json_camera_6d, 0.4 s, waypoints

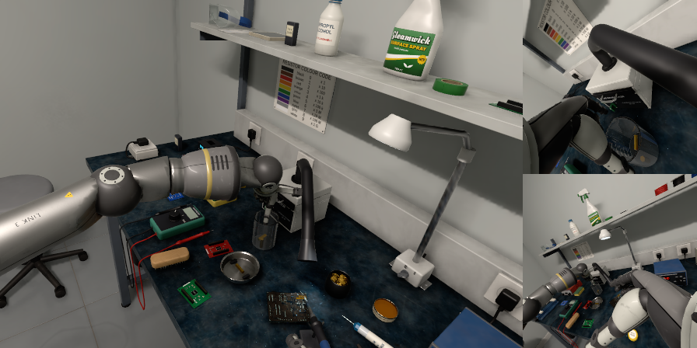R -5 177 275, -61 -2 79, 77 -23 59, 81, tips 13 -10 103, 18 89 104, 3 90 105, -11 90 102, -24 88 86. L 18 100 883, -10 86 51, -13 49 -86, 60, tips 12 10 103, 13 -89 104, 6 -37 62, -8 -34 55, -18 -33 49. Camera 646, 10 -86 -50
{"right": {"position": [-0.005, 0.177, 0.275], "rotation": [-0.171, -0.972, -0.158, 0.770, -0.232, 0.594], "gripper": 0.081, "thumb": [0.013, -0.010, 0.103], "index": [0.018, 0.089, 0.104], "middle": [0.003, 0.090, 0.105], "ring": [-0.011, 0.090, 0.102], "little": [-0.024, 0.088, 0.086]}, "left": {"position": [0.018, 0.100, 0.883], "rotation": [0.986, 0.154, -0.063, -0.132, 0.493, -0.860], "gripper": 0.060, "thumb": [0.012, 0.010, 0.103], "index": [0.013, -0.089, 0.104], "middle": [0.006, -0.037, 0.062], "ring": [-0.008, -0.034, 0.055], "little": [-0.018, -0.033, 0.049]}}

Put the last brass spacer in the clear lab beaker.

{"right": {"position": [-0.005, 0.177, 0.276], "rotation": [-0.171, -0.972, -0.159, 0.770, -0.233, 0.594], "gripper": 0.081, "thumb": [0.013, -0.010, 0.103], "index": [0.018, 0.089, 0.104], "middle": [0.003, 0.090, 0.105], "ring": [-0.011, 0.090, 0.102], "little": [-0.024, 0.088, 0.086]}, "left": {"position": [0.011, 0.099, 0.865], "rotation": [0.974, 0.190, -0.127, -0.205, 0.480, -0.853], "gripper": 0.038, "thumb": [0.013, -0.008, 0.092], "index": [0.013, -0.076, 0.098], "middle": [0.006, -0.037, 0.061], "ring": [-0.008, -0.034, 0.055], "little": [-0.018, -0.032, 0.050]}}
